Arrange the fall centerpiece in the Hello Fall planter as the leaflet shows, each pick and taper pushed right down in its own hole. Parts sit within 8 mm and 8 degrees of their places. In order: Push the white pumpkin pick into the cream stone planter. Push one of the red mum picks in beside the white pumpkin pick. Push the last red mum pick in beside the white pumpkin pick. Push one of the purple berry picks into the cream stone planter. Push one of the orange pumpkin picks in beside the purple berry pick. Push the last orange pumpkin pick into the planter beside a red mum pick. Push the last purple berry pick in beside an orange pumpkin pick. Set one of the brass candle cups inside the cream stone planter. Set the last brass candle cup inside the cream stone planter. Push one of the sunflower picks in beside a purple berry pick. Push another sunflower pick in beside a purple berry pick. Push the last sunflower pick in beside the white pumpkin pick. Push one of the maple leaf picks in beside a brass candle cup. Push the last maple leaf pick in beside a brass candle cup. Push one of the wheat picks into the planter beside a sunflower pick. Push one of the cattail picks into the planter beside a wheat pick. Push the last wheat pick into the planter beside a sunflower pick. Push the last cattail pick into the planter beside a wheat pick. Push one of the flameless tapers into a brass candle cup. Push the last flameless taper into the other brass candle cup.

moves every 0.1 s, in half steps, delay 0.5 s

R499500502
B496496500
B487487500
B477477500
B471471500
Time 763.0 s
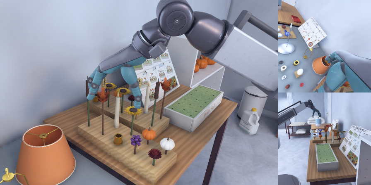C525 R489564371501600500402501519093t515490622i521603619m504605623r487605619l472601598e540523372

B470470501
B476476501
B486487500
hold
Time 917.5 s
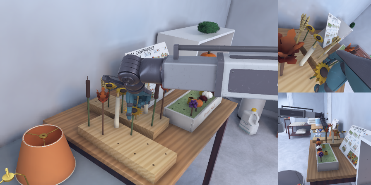C525 R503609437500600499532500595065t515506622i524586623m506586622r492530575l482532567e521555403

R500428500
R498416501
R499412503
R501412502
R501412502t501502500i499496501
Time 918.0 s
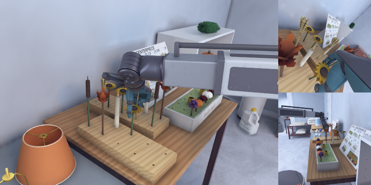C525 R503604437500600499532501595064t515506622i524585623m506585623r492530573l482532566e521550403

R501418502
R514434502
R535452502500504500500
R564478506500506500500
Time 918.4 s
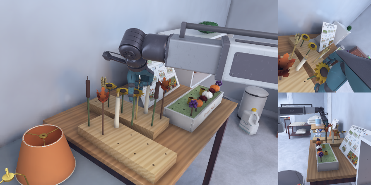C525 R503585437500600499532501595064t515506622i524585623m506585623r492530573l482532566e522535403

R585498513502508499500
R597510527502508499500
R596514543500508500500
R591516559500510500500
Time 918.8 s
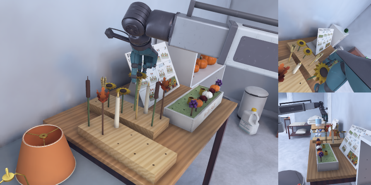C525 R506571437500600499532501595064t516506622i524585623m506585623r492530573l482532566e525523403

R583516570501512497500
R576514578501514497500t499502500i500497500
R571514583501512497500
R566514585502510499500
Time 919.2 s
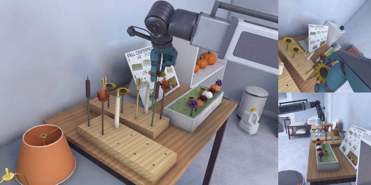C525 R523571441499600500537500593064t516506622i523585623m506585623r492530573l482532566e537524405

R565516588502510499500
R562516587502512499500
R558516583502512499500
R547518570502510499500
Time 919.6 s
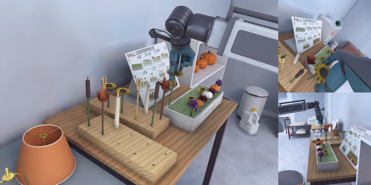C525 R540574456500600500545501589063t515506622i524584623m506585623r492530573l482532566e552527416

R535520556502508499500
R526526543
R522532534t500504500i500497500m500499500
R513538521
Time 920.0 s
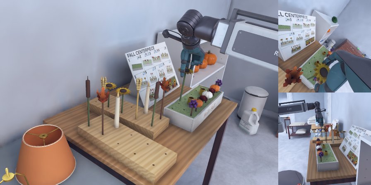C525 R556578476500600500552501585063t515506622i524584623m506585623r492530573l482532566e564530434

R505538509
R499524503
R498508501
hold
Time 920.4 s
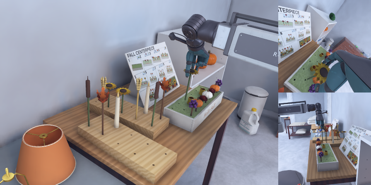C525 R563584486500600500555500583063t515507622i524584623m506585623r492530573l482532566e568534442

hold
hold
R494510496
R491518491
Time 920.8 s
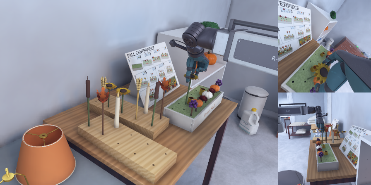C525 R564589487500600500555500583062t514507622i524583623m506584623r492530573l482532566e569538443

R491520491t501503500i500497500
R495518494
R499516498
R503516501
R504516503
R501516502
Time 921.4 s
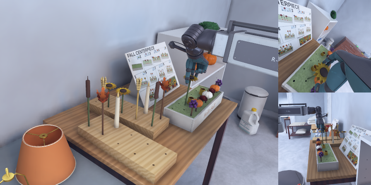C525 R563591486500600501555500583061t514507622i524583623m506584623r492530573l482532566e568541442

hold
hold
hold
hold
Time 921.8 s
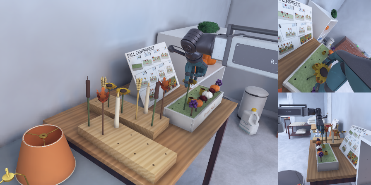C525 R563595486500600501555500583061t515508622i524583623m506584623r492530573l482532566e568544442

hold
R497516504
R497530504t501503500i499496500m500498500
R496536506
R496532504
R497520504
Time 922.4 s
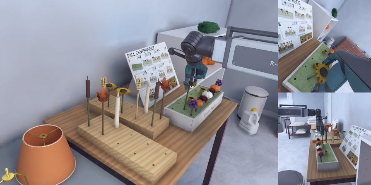C525 R563596486500600500555500583061t515508622i524583623m506584623r492530573l482532566e568545442

hold
hold
hold
Rt500502500i500499500
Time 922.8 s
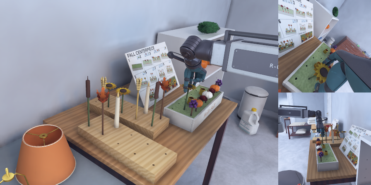C525 R563602487500600500555500583059t515508622i524582623m506583623r492530573l482532566e568550443

Rt500499500i500501500r500500499l501500500
Rm500501500r500500499l500500499
Rr499500500l500500501
Rt500499500i500501500m500502500r500500501l500500501
Rt500498500i500502500m500502500r500500501
Rt500495500i500506500m500506500
Rt500493500i500509499m500509500r500500501l500501502
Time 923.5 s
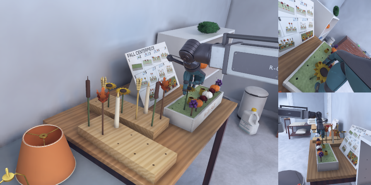C525 R563604487500600501555500583060t515508622i524583623m506582623r492530573l483531566e568551443

Rt500494500i500509499m500509500r500501502
Rt500497500m500506500r500501503l500501502
Rl500501502
Rl500500503
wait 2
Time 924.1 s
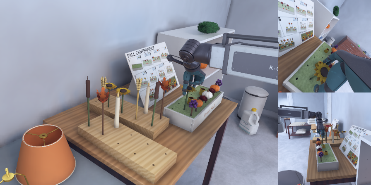C525 R563604487500600501555500583072t515502623i524589623m506589623r492530575l482532567e568551443

R497474499
R497446499
R498424501
R498414501
R494420501
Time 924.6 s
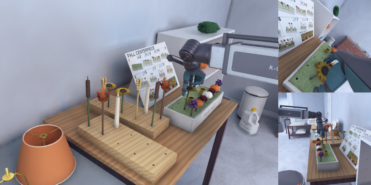C525 R563604487500600501555500583080t515499622i524595622m507595623r492532578l482532570e568551443

R484434499i500501500m500501500
R457452495500494500500
R427468492500488500500
R401482490499484498500
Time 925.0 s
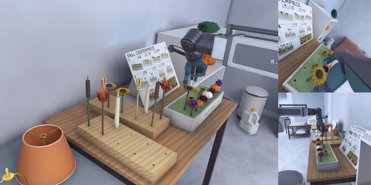C525 R563592487500600501555500583080t515499622i524595622m507595623r492532578l482532571e568543443

R386492488499482498500
R384498487500482500500
R384500487501482502500
R384500487499480503500
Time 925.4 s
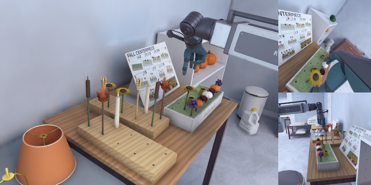C525 R555578486500600501552500585081t515499622i524595622m507596623r492532578l482532571e562530442

R382500488498480501500
R382500488498482501500
R384502487501482502500
R388508487501480502500
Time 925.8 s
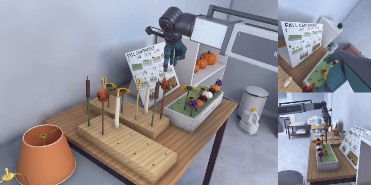C525 R531577483501600501541499591081t515499622i524595622m507596623r492532578l482532571e543529441

R396518490499480503500
R425532493498488501500
R454546494
R481564498
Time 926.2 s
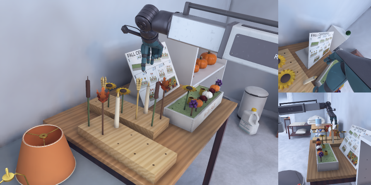C525 R510577481501600500530500595081t515499622i524595622m507596623r492532578l482532571e529528440

R494576501
R498572501
R500556500
R500532500
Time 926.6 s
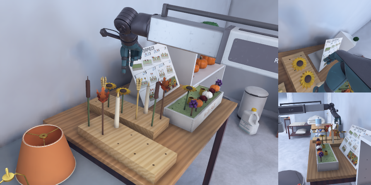C525 R491583478501600500519500598081t515499622i524595622m507596623r492532578l482532571e511534438

hold
hold
hold
hold
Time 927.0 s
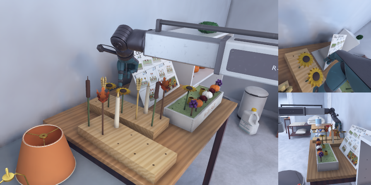C525 R490598478501600500519500598081t515499622i524595622m507596623r492532578l482532571e510546438

R503522501
R502544499i500498501m500499500
R502548499t500503500i500497501m500497500
R500538500t500502500i500499500m500499500r500499498l501500499
R500524500t500499499i500499500r499500500l501500500
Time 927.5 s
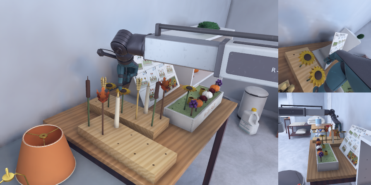C525 R490599478500600500519500598081t515499622i524595622m507596623r492532578l482532571e510547438

Rt500501500m500499500
R498500501t500502500i500498500r500500499l501500500
Rt499500500i500494501r501500500l500500501
Rt500503500i500491501m500496500
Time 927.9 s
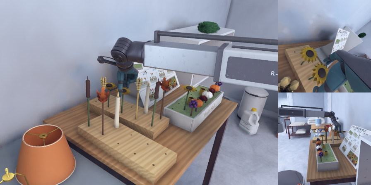C525 R490608478500600500519500598077t515501622i524593622m506594623r492531578l482532570e510554438

Rt500506500i500491501m500493500
Rt500509500m500490500r499500500
Rt500499500i500501500m500490500
Rt500502500i500499500m500501500r500500499l501500499
Ri500497500r500499497l501500498
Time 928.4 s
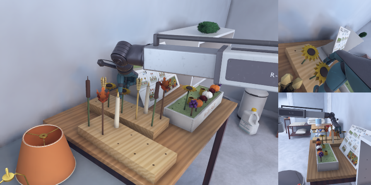C525 R490609478500600500519500598075t515502622i524590622m506593623r491531578l482532570e510555438

Rt500505500m500502500r500499496l501500497
Ri500496500m500499500r500499496
Rl501500498
Ri499496500
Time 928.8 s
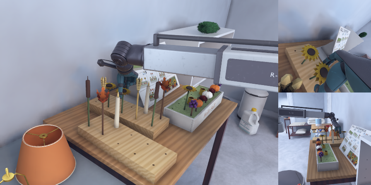C525 R490609478500600500519500598067t515503622i524586623m506583623r491531578l481532571e510555438

R500496500
R500474500
R500446500
R500426500
R501418502
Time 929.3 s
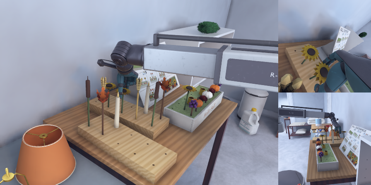C525 R490609478500600500519500598065t515506622i524585623m506585623r492530574l482531567e510555438

R511428508
R524444517
R551460530
R574474545
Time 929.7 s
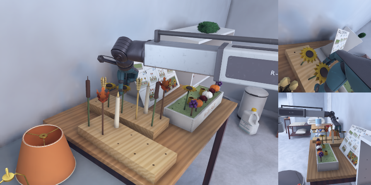C525 R490603478500600500519500598064t515506622i524585623m506585623r492530574l482531567e511550438

R591484555
R597492558
R599496558
R599496558502500499500
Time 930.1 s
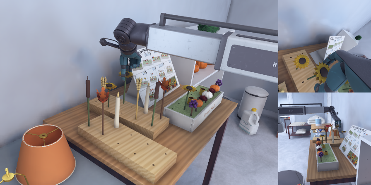C525 R494587480500600499519500598064t515506622i524585623m506585623r492530574l482531567e516536441

R599496558
R599496558
R600494559
R597494558
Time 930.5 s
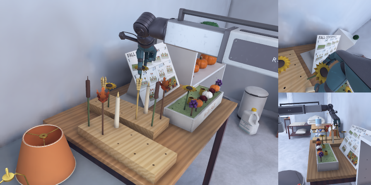C525 R513584492500600499519501598064t515506622i524585623m506585623r492530574l482531567e534534450

R597496558
R597496558
R599494558t500504499i500495500m500497499r500500498
R599494558
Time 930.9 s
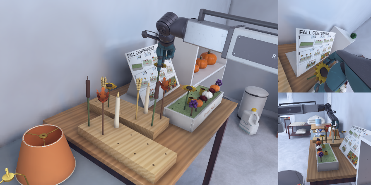C525 R535583504500600500519500598064t515506622i524584623m506585623r492530574l482531567e553533459

R599496558502500499500
R597496558
R597494558
R596494557
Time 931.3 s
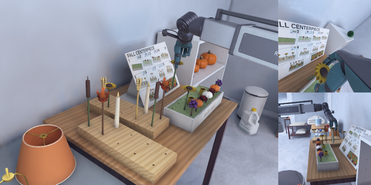C525 R553582515500600500519501598063t515506622i524584623m506585623r492530574l482531567e566533467

R595496555
R586498551
R571502543
R558506535
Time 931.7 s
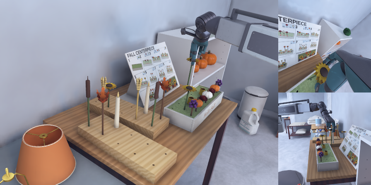C525 R577581529500600500519500598060t515508622i524583623m506583622r492530573l482531566e588532480

R548516527
R539524523
R522534513
R507538505
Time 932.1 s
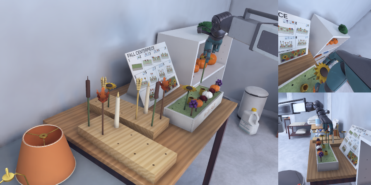C525 R596580541499600500519500598060t515508622i524583623m506583622r492530573l482531566e603531489

R500526500
hold
hold
hold
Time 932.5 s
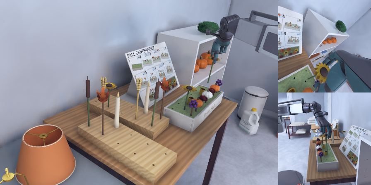C525 R606584547500600500519500598059t515509622i524583623m506583622r492530573l482531566e610535494

hold
hold
hold
R497498499
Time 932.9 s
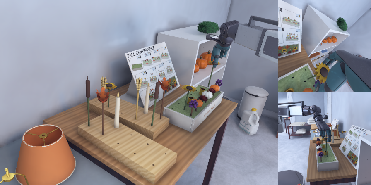C525 R607589547500600500519500598059t515509622i524583623m506583622r492530573l482531566e610538494

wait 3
R494508492
R492516488
R492518488
R495516494
R498516496
R500516500
R501516502
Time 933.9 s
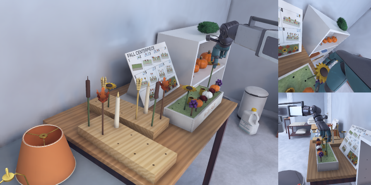C525 R606590546500600500519500598059t515509622i524582623m506583622r492530573l482531566e610539493

R501514502
R498508501
R498502501
hold
